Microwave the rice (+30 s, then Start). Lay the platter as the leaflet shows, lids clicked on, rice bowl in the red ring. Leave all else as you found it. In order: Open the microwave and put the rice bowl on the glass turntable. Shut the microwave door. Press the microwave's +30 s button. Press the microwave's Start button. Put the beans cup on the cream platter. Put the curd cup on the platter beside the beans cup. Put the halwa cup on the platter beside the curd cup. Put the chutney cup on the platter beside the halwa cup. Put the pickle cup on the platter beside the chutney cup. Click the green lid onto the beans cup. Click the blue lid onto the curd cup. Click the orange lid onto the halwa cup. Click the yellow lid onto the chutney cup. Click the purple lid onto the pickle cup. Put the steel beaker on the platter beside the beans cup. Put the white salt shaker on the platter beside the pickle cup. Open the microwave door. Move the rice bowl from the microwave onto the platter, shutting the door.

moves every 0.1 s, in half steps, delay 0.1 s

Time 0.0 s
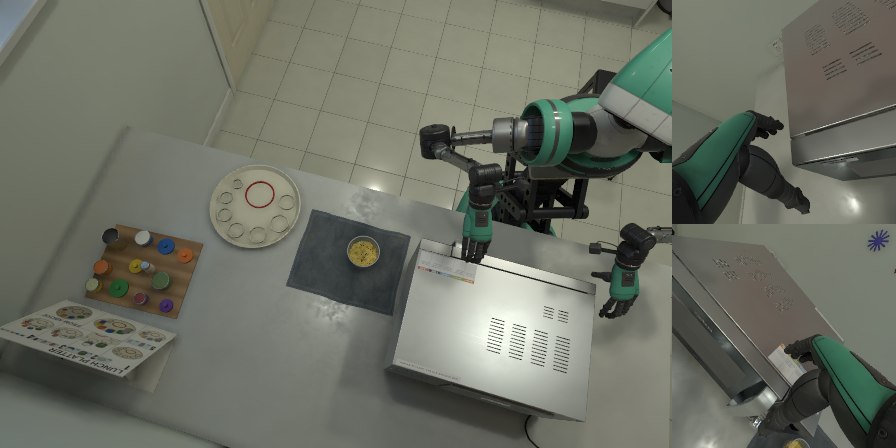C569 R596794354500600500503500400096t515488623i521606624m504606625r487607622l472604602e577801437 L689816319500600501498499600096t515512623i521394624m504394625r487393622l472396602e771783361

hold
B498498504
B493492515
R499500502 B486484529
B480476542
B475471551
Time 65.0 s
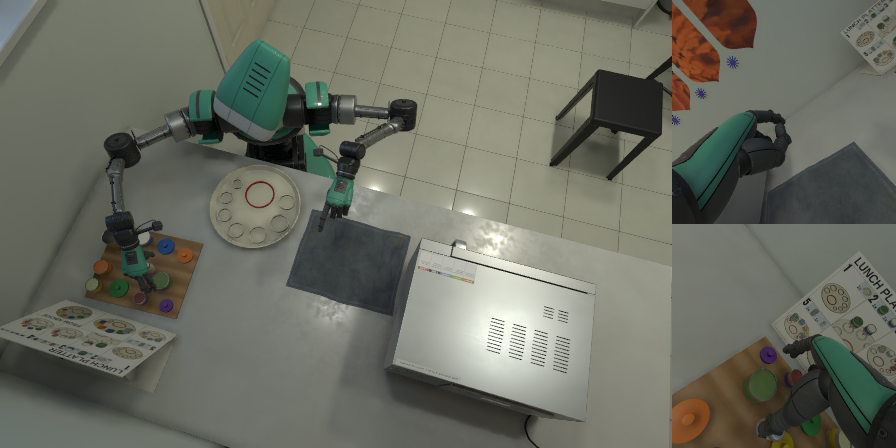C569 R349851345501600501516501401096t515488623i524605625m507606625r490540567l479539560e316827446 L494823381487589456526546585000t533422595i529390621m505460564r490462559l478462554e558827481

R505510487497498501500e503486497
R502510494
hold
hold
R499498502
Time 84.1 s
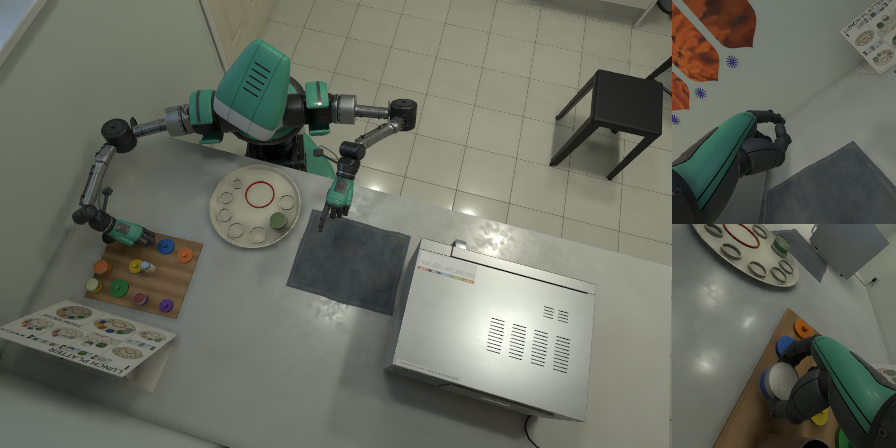C569 R327870382500600500598500480048t515515624i524578625m507578625r490540561l479539555e306835465 L494823381487589457526545585000t533422595i529390621m505460564r490462559l478462554e558827481

R540434501r500501497l500501498
R572446503
R595468503r500501498l500501498
R606486505501502498500
R609496507e500494494
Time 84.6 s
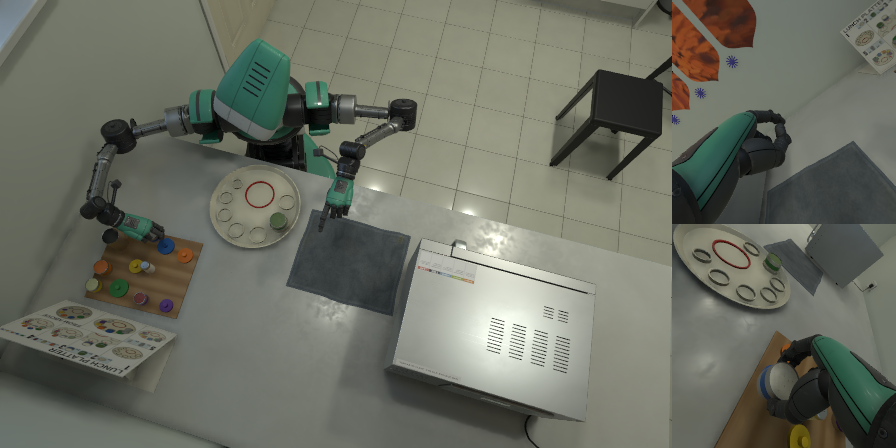C569 R343858383499600500598501480048t515515624i524578625m506578625r490541558l478541552e307833463 L494823381487589456526545585000t533422595i529390621m505460564r490462559l478462554e558827481

R609498507m500486496r500501499l500501499e503490488
R610496505498502499500
R610500505
R610498505501502498500r500501499
R610498505
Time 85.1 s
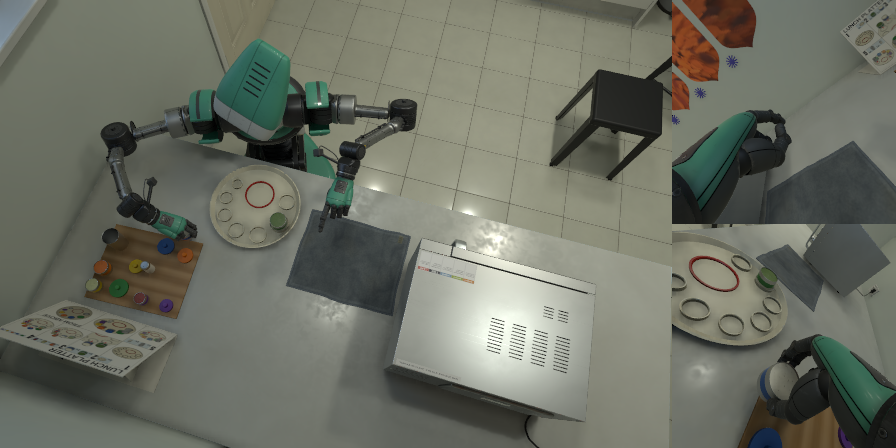C569 R371858385499600500598501478048t515515624i524578625m506578625r490542557l478542551e308832459 L494823381487589457526545585000t533422595i529390621m505460564r490462559l478462554e558827481

R610498505499502497500e521484459
R609498507
R609496507
R609498507500502500500
R610500505e541478445
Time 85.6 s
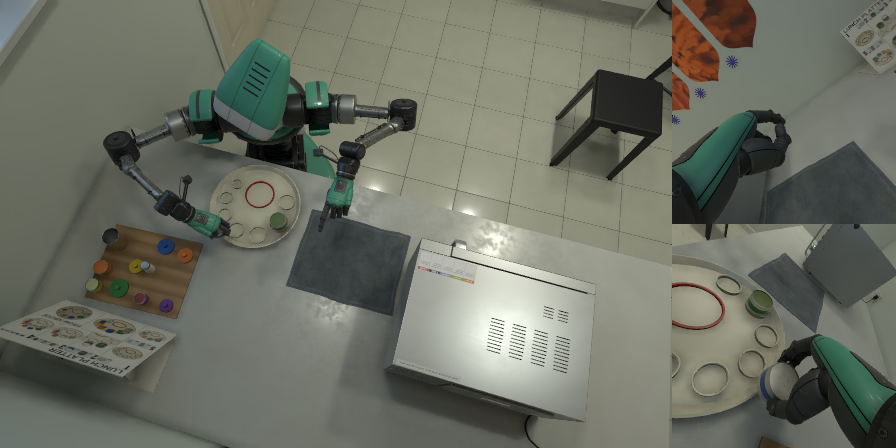C569 R399858387499600500597501477048t515515624i524578625m506578625r490542556l478542551e315828448 L494823381487589456526545585000t533422595i529390621m505460564r490462559l478462554e558827481

R610500505499502497500e547476446
R606504505e548478450
R597512506
R565530504500502500500
R532540502
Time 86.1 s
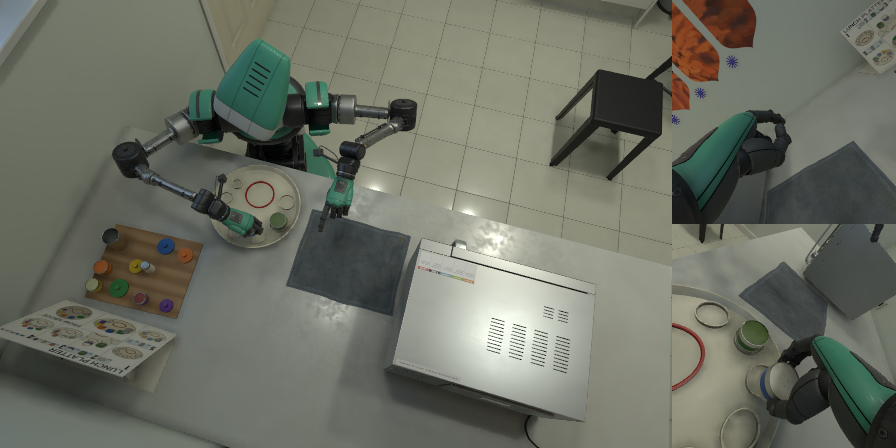C569 R425860389500600500597500476048t515515624i524578625m506578625r490542556l478542551e327823434 L494823381487589456526545585000t533422595i529390621m505460564r490462559l478462554e558827481

R506530500
hold
R500498500498500499500
R500498500
R500502500
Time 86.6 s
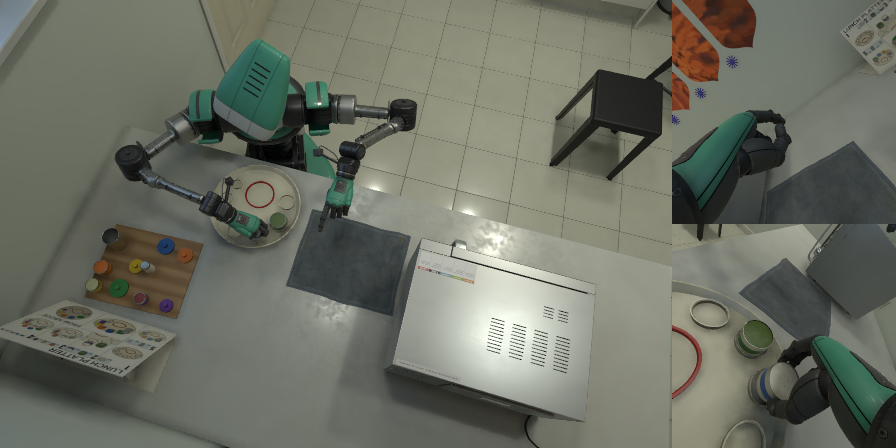C569 R427865389500600500597500475048t515515624i524578625m506578625r490542556l478542551e329825432 L494823381487589456526545585000t533422595i529390621m505460564r490462559l478462554e558827481

R499512502
R501520503
R501522503
R500518500
R500516500
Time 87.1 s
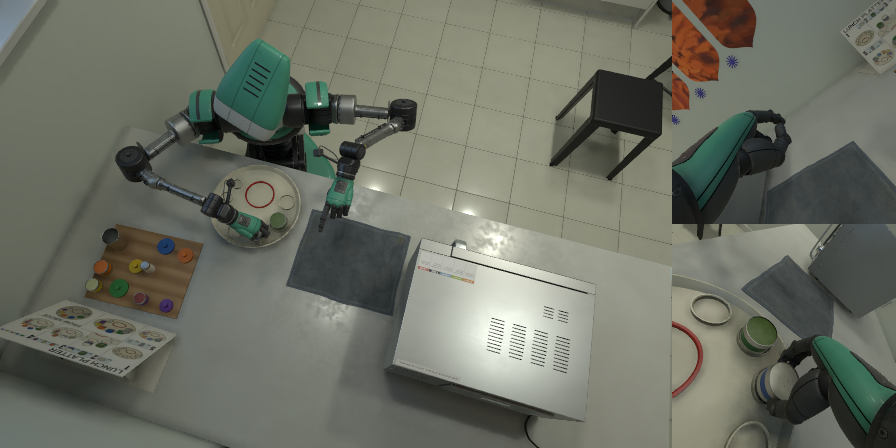C569 R427869389500600500597500475048t515515624i524578625m506578625r490542556l478542551e329826432 L494823381487589457526545585000t533422595i529390621m505460564r490462559l478462554e558827481

R499514502
R499510502
hold
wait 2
R500498500t501514498i499493499m500493498
Rt500499500i500499500m500499500
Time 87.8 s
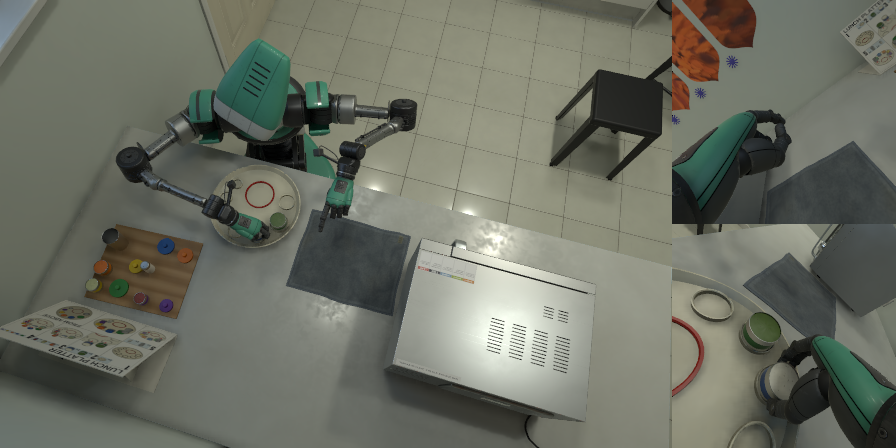C569 R427871389500600500597500475048t516515624i524578625m506578625r490542556l478542551e329827432 L494823381487589456526545585000t533422595i529390621m505460564r490462559l478462554e558827481

Ri500501500m500501500
Rt500499500i500502500m500502500
R499496502t500499500i500503500m500502500
R499490502t500498500i500503500m500503500
R500466500t500492500i500508500m500508500r500500503l501498502e501482503
R494440498500504500500t500489500i500511500m500511500r500499504l500499503
R474424494500514500500i499509500r500497504l501498505
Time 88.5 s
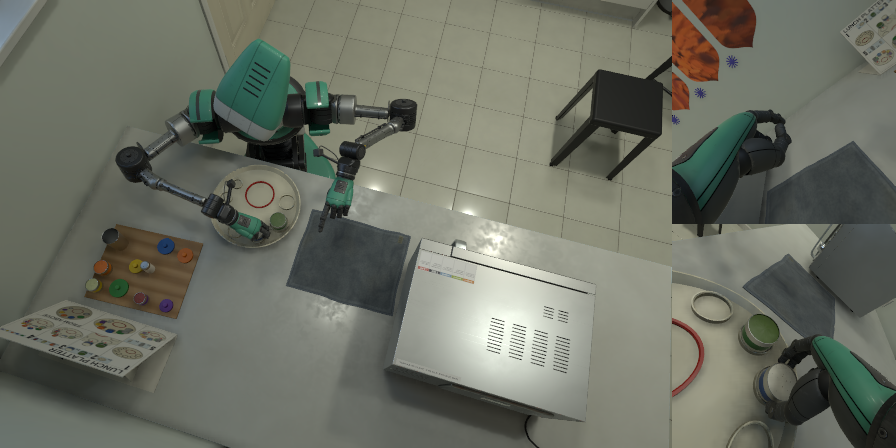C569 R427869389500600500597500475057t515510624i524583625m506582626r490542557l478542551e329826432 L494823381487589457526545585000t533422595i529390621m505460564r490462559l478462554e558827481

R450428491500524500500t500495500r500498505l500499503
R430452485500534500500r500500504
R423480483500538500500r500500504l500500502
R421496482501540498500e458504548
R421500482500540500500t500501500r500500502e464504548
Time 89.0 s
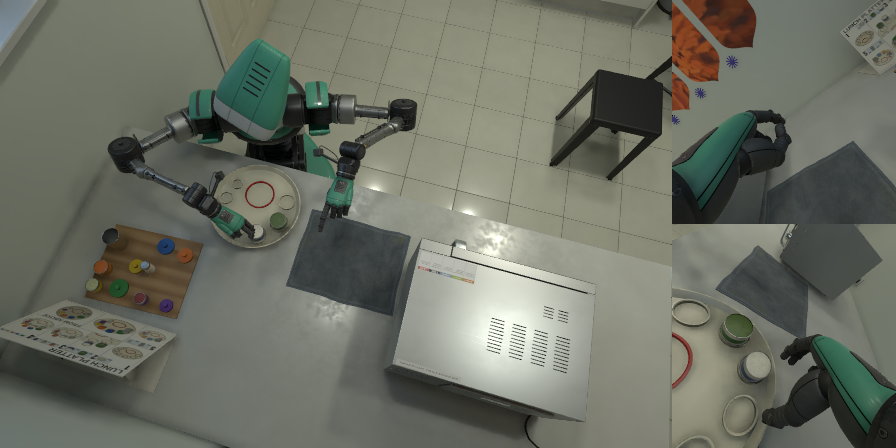C569 R415855386500600500589500454075t515501625i524592626m506591626r490541564l478540556e322823439 L494823381487589456526545585000t533422595i529390621m505460564r490462559l478462554e558827481

R420500484502540501500l500500502e467508545
R420500484502540501500r500500501e473510541
R421500482500540500500
R421500482499540502500
R419500481501540503500l501499501
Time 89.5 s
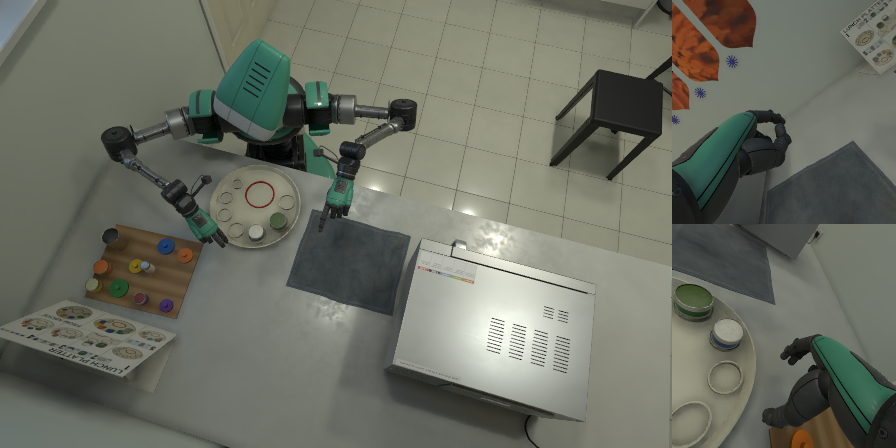C569 R394855380501600500566500425075t515502624i523592626m506591626r490540566l478540559e313825451 L494823381487589457526545585000t533422595i529390621m505460564r490462559l478462554e558827481

R419498481502540501500
R421498482500540500500
R420500484499542502500
R420500484499542502500
R421500482500540500500
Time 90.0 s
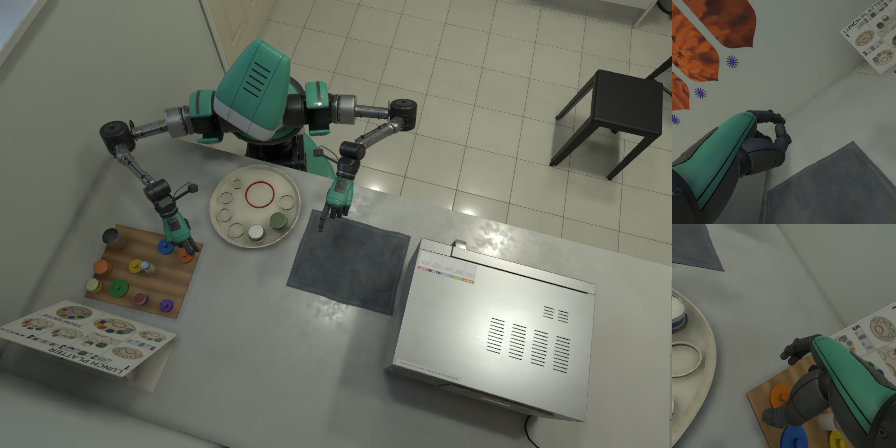C569 R374855375500600500535500406075t515502624i523592626m506591626r490540566l479539560e309829459 L494823381487589456526545585000t533422595i529390621m505460564r490462559l478462554e558827481

R421500482502540501500
R421500482501540503500
R420500484499540502500
R420500484499540502500
R421500482500540500500e499498504
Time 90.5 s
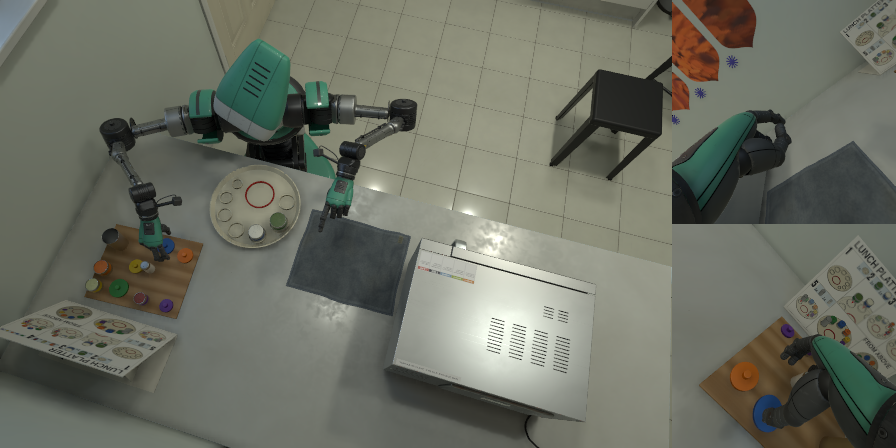C569 R353855370500600500499500400075t515502624i523592626m506591626r490540566l479539560e307831463 L494823381487589456526545585000t533422595i529390621m505460564r490462559l478462554e558827481

R419500481500540500500e500496500
R421500482499540502500e501496496
R420502484501540503500e503498493
R421500482501540503500e502496490
R421500482500542500500e503494488
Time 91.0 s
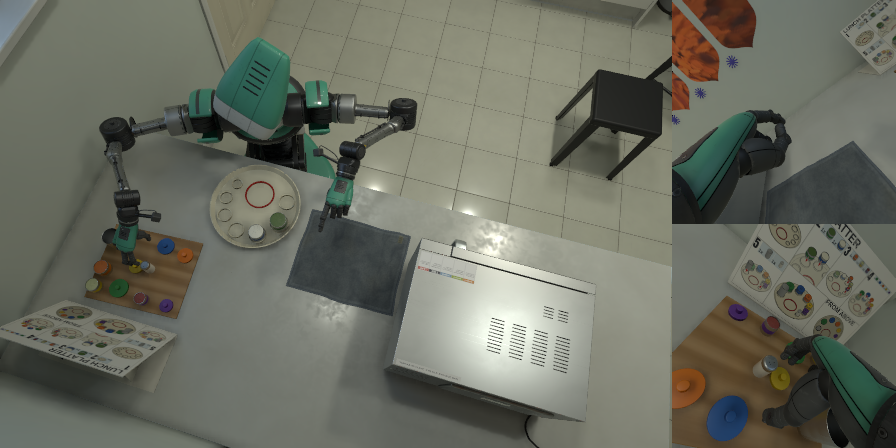C569 R333855365500600500464500407075t515502624i523592626m506591626r490540566l479539560e307831463 L494823381487589457526545585000t533422595i529390621m505460564r490462559l478462554e558826481

R421498482500542500500e504494484
R420498484499540502500e505492483
R420500484499540502500e506492479
R421498482499540502500e510490476
R421500482499540502500e512490470
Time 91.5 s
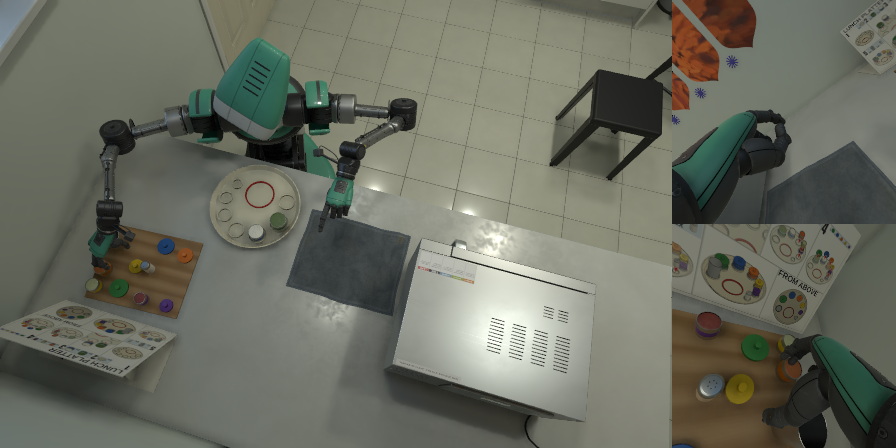C569 R312855359501600500433501426075t515502624i523592626m506591626r490540566l479539560e309829459 L494823381487589456526545585000t533422595i529390621m505460564r490462559l478462554e558826481

R425498483499540502500e515488467
R437498486499534502500e514490469
R452498490499524502500e512492475
R474500494499512502500e506496485
Re502498494
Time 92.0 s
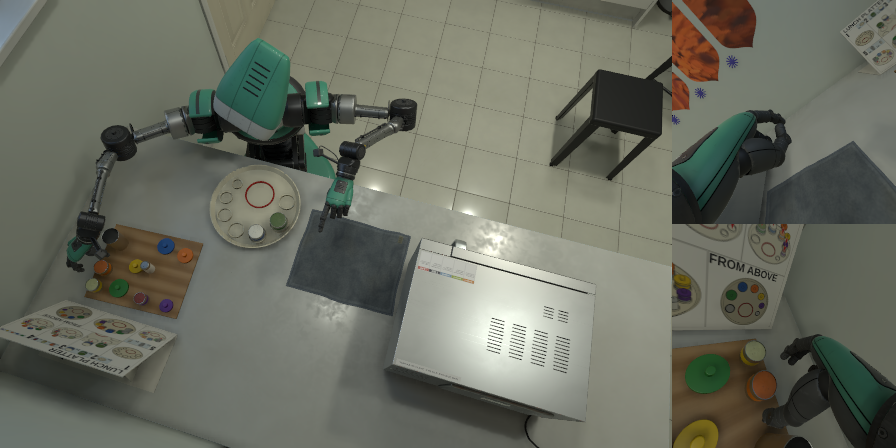C569 R295855355500600500413500450075t515502624i523592625m506591626r490540566l479539560e313826452 L494823381487589456526545585000t533422595i529390621m505460564r490462559l478462554e558827481

R500498500
R500498500500500500500
hold
hold
R504516500t500502500i500498500m500497500
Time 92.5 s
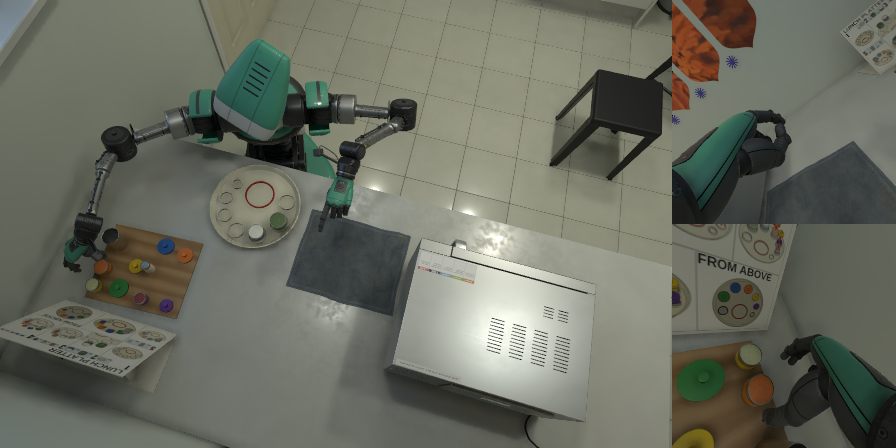C569 R294855355500600500412500452075t515502624i523592625m506591626r490540566l479539560e313826451 L494823381487589456526545585000t533422595i529390621m505460564r490462559l478462554e558827481

R509532499t500508500i500492500m500492500
R509546499t500512500i500489500m500488500
R507552498t500511500i500489500m500488500
R504548500t500510500i500488500m500488500
R502540501t499510500i500489500m500495500
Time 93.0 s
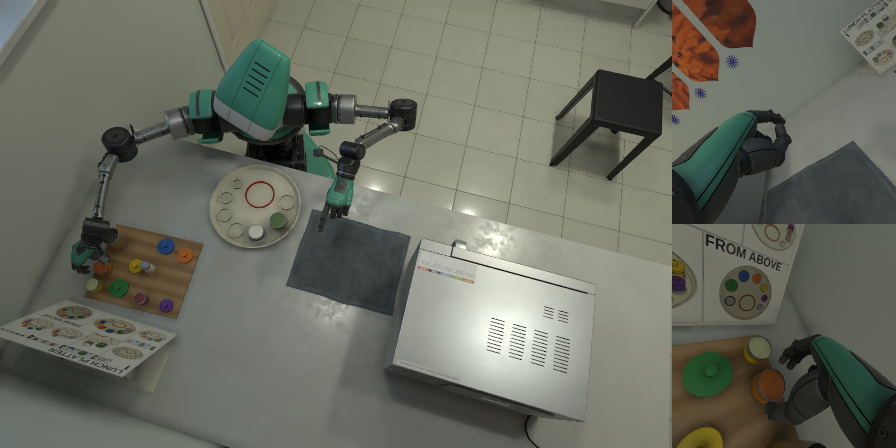C569 R296864354500600500412500452054t516512625i523581626m506580626r490540566l479539560e312829452 L494823381487589457526545585000t533422595i529390621m505460564r490462559l478462554e558827481

R500526500t499508500i500495500
R500518500t500502499i500498499m500497499
R500510500t502512498i499493499m500491498r500500498l500501498
Rt503522495i499488497m500487496r500500497l501500497
Rt503525495i499487498m500487496
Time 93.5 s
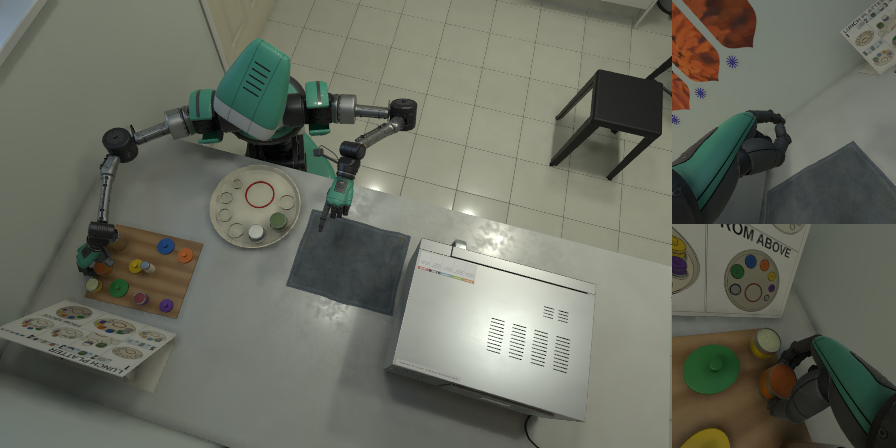C569 R296870354500600500412500452045t515516624i524576625m506575625r490540566l479539559e312830452 L494823381487589456526545585000t533422595i529390621m505460564r490462559l478462554e558827481

Rt503526494i498486497m500486496r500500497l501500497
Rt503526494r500500497
R502498501l500500497
R502472501r500500497l500500498
R506442502500498500500e502482501
R525418508500488500500r499501497l500501498e500476506
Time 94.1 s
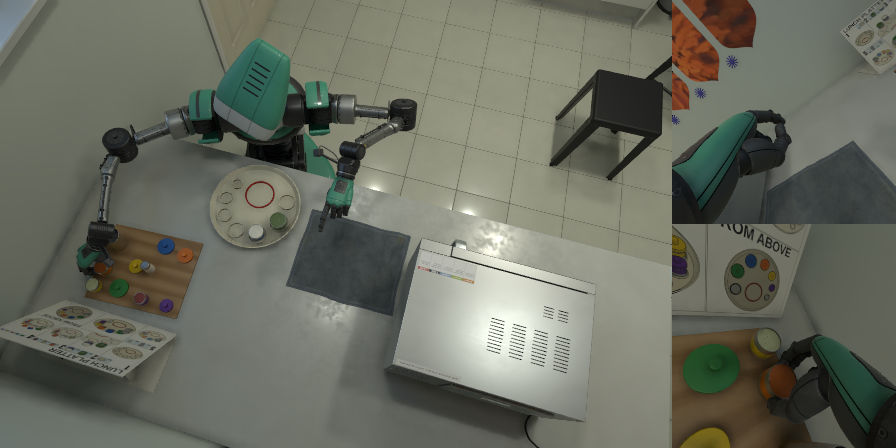C569 R296869354500600500412500452043t516517624i523575625m506574625r491540560l479539554e312830452 L494823381487589457526545585000t533422595i529390621m505460564r490462559l478462554e558827481

R547418516500478500500
R568442523500470500500
R580472525500466500500r500501499l500501499
R586492527500462500500
R588496528500462500500
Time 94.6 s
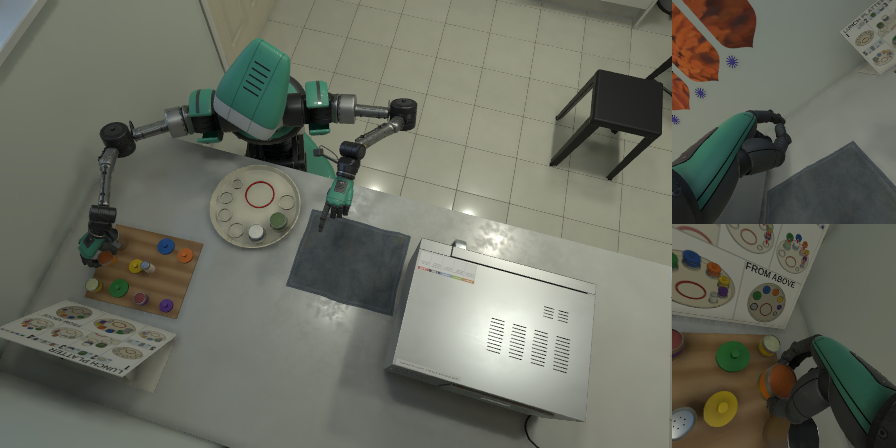C569 R309853359500600500424500436043t516517624i523575625m506574625r490541558l479540552e310827457 L494823381487589457526545585000t533422595i529390621m505460564r490462559l478462554e558827481

R588498528501460498500r500501499l500501499
R588498528501460498500
R588500528501462498500
R588500528501462498500r500501499
R588498528501460498500
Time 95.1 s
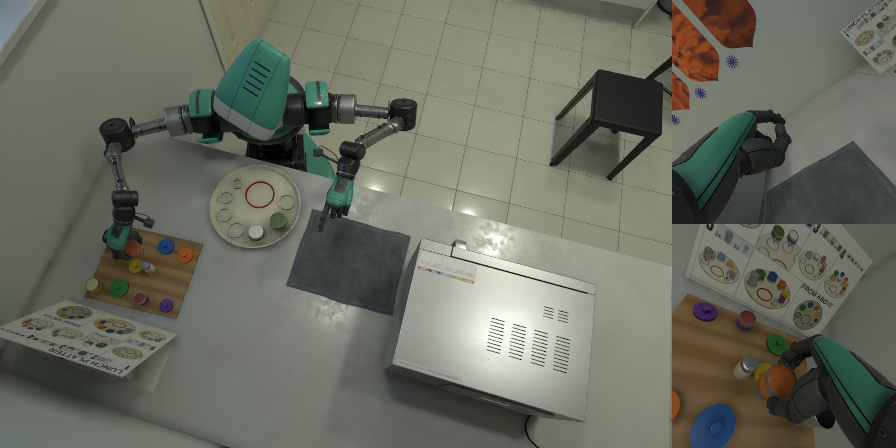C569 R331853366499600499450499413043t516517624i523575625m506574625r490542556l478542551e307830463 L494823381487589457526545585000t533422595i529390621m505460564r490462559l478462554e558827481

R588498528501460498500
R588498528500462500500
R588498528500462500500e501494498
R587498530501462498500e501490498 Le499496502
R587498530501462498500e504492495
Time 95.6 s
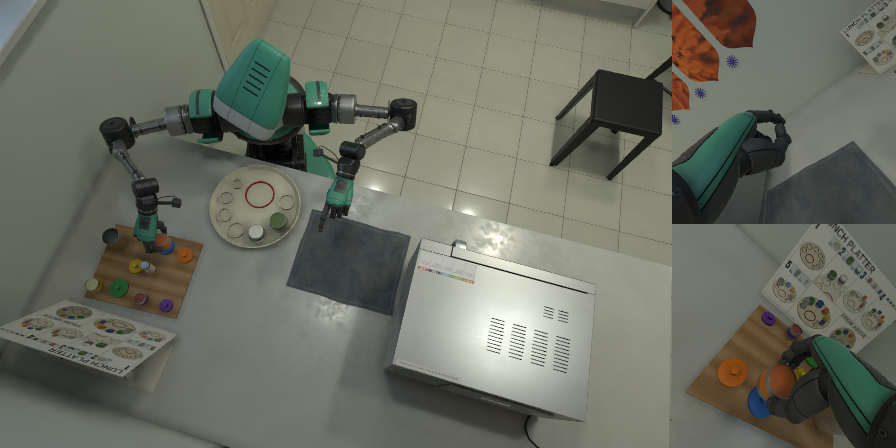C569 R353853374499600500482499402043t516517624i523575625m506574625r490543556l478542551e307830464 L494823381487589457526545585000t533422595i529390621m505460564r490462559l478462554e558826481

R587500530501460498500e506494490
R589500526501460498500e508492486
R587496526501462498500e512486481
R585496529500462500500e511484478
R587496530500462500500
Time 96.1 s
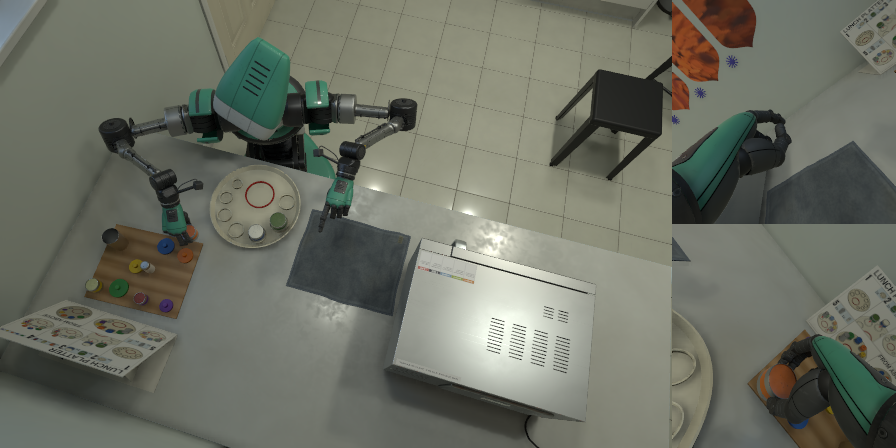C569 R375853382500600500517500401043t516517624i523575625m506574625r490543556l478542551e308828461 L494823381487589456526545585000t533422595i529390621m505460564r490462559l478462554e558827481

R588496528499462497500
R587500530501462498500
R585502529501462498500t500526494
R580522525500464500500
R569544521498470499500
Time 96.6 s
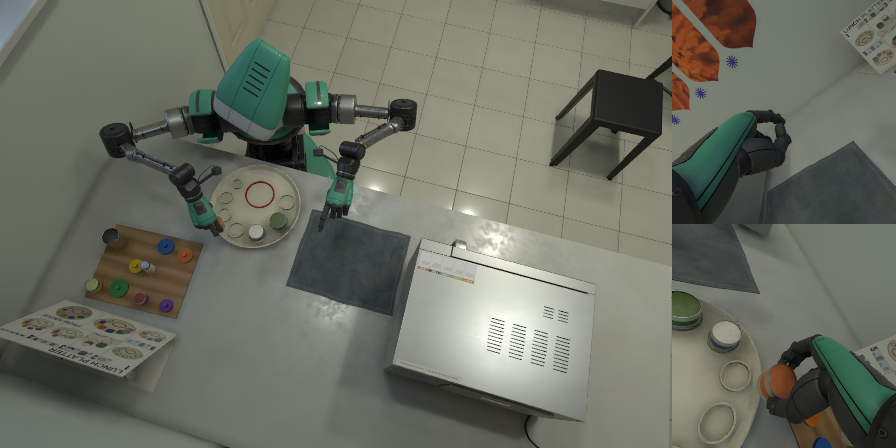C569 R397853390500600500549500413043t516517624i523575625m506574625r490543556l478542551e313824453 L494823381487589456526545585000t533422595i529390621m505460564r490462559l478462554e558827481

R544558515499480497500e509506488
R518554509
R501532503
R499512502500500500500
hold
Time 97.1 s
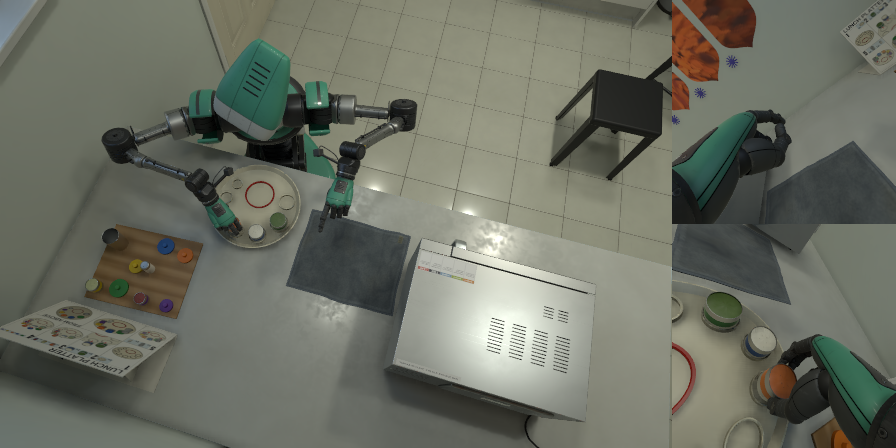C569 R407865393500600500562500421043t515517624i523575625m506574625r490543556l478542551e314825449 L494823381487589457526545585000t533422595i529390621m505460564r490462559l478462554e558827481

hold
R499510497
R498520495
R497524497
R498518499
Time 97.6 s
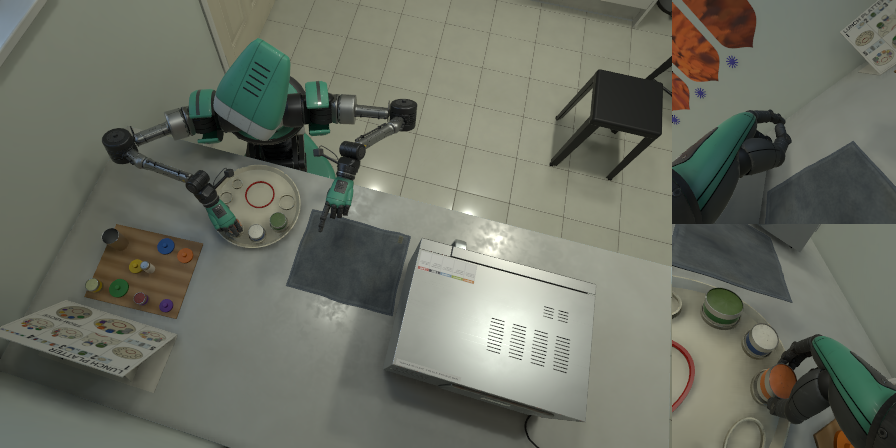C569 R407867393500600500562500421043t515517624i523575625m506574625r490543556l478542551e314826449 L494823381487589456526545585000t533422595i529390621m505460564r490462559l478462554e558827481

R499514502
R502512501
R500508500
hold
R499500502
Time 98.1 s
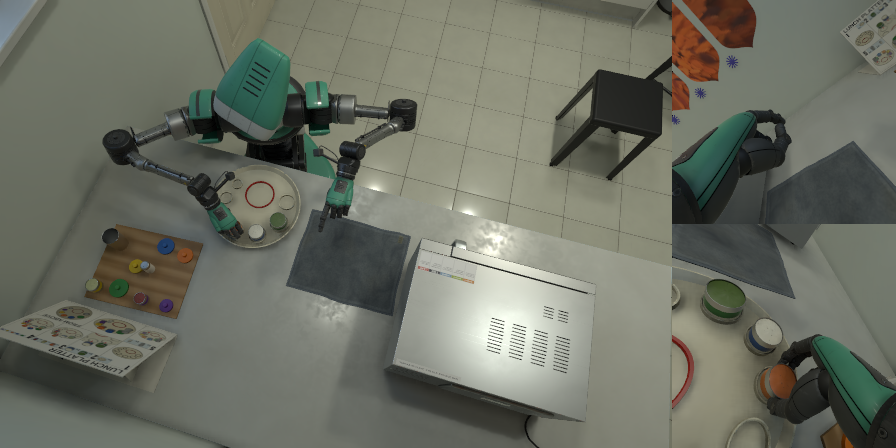C569 R407871393500600500562500421043t515517624i523575625m506574625r490543556l478542551e314827449 L494823381487589456526545585000t533422595i529390621m505460564r490462559l478462554e558827481

hold
hold
R500502500
R500504500
hold
hold
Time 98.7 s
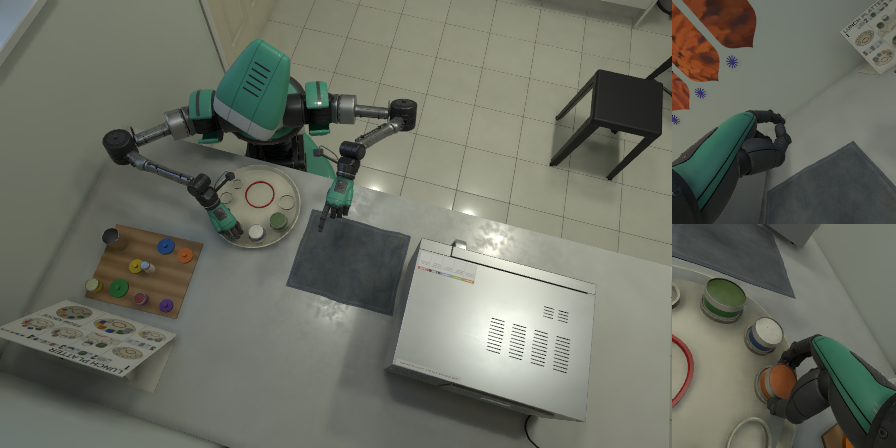C569 R407871393500600500562500421043t515517624i523575625m506574625r490543556l478542551e314827449 L494823381487589456526545585000t533422595i529390621m505460564r490462559l478462554e558827481

Rt502520496i499490498m500490497
Rt500507499i500497499m500497499
R500500500t500499500i500501500m500501500
Rt500499500i500501500m500501500
Rt500498500i500502500m500502500
R499494502t500498500i500502500m500502500
R499470502t500495500i500506500m500506500r500499502l500499501
R494444498500502500500t500491500i500511500m500511500r500497503
R473428487500508500500t500491500i500511500m500511500r500498506l501498505
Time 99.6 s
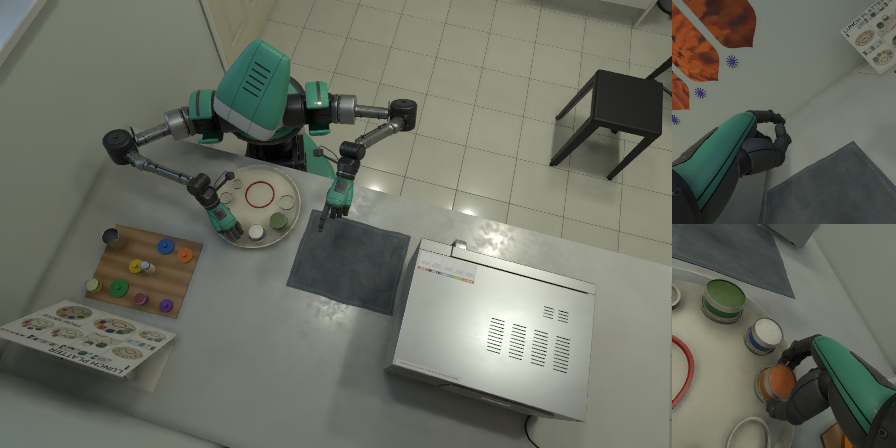C569 R407869393500600500562500421051t515513624i524578625m506578625r490542556l478542551e314827449 L494823381487589457526545585000t533422595i529390621m505460564r490462559l478462554e558827481

R447428477500514500500t500494500r500499504l500499503
R421450467500520500500r500500503l501499506
R405478458500524500500r500500502e482508540
R397496455502526501500r500500502l501499504e480510539
R397498455502528501500r500500502l500500502
